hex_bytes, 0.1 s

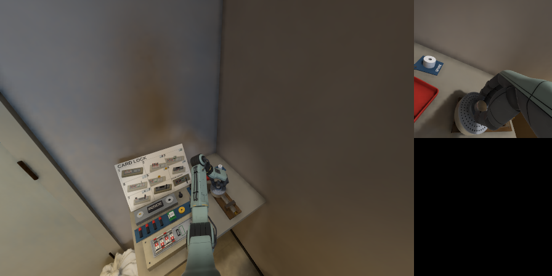R 74 743 593, 0 100 -1, 99 0 12, 23, tips 20 34 148, 30 76 150, 8 77 150, -13 49 76. Base. Camera 1711, 0 54 84, 100 0 0

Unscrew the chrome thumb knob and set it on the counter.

80580180581A802608EDA8018167FC800800800800800800800800800800800800
